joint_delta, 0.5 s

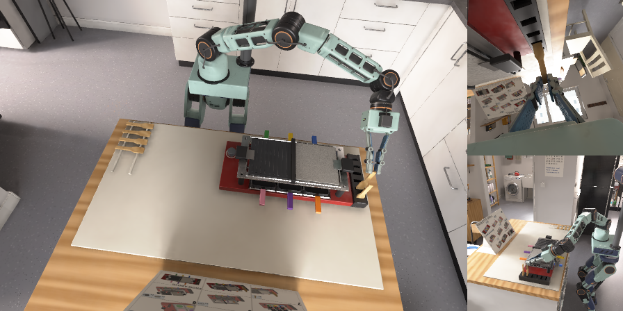R joints -62 56 13 52 -70 66 -85, 512 611 165, 82 1 -58, -1 100 0, 13. Torso joints 354. Base. Camera 1040 194 892, -57 -4 -82, -13 99 4

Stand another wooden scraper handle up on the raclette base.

R499519493511494483524494
